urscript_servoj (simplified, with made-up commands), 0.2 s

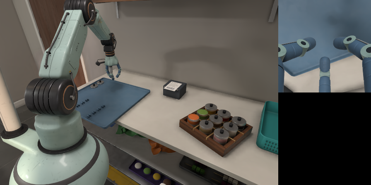R joints -18 42 79 -3 53 -4, 563 178 130, 1 -1 -100, 92 40 0, 32, tips 0 -24 146, 21 12 147, -21 12 147. Torso joints 307. Base. Camera -316 -475 605, 77 41 -49, 44 -90 -6
servoj([-0.3071, 0.7415, 1.3801, -0.0493, 0.9232, -0.0761])
rq_move(198)
set_thumb([0.000, -0.024, 0.146])
set_index([0.021, 0.012, 0.147])
set_middle([-0.021, 0.012, 0.147])
set_torso([0.307])
set_base([0.000, 0.000, 0.0000])

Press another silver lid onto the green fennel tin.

servoj([-0.3853, 0.8045, 1.2659, -0.0517, 0.9743, 0.0002])
set_thumb([0.000, -0.023, 0.146])
set_index([0.020, 0.011, 0.146])
set_middle([-0.020, 0.012, 0.147])
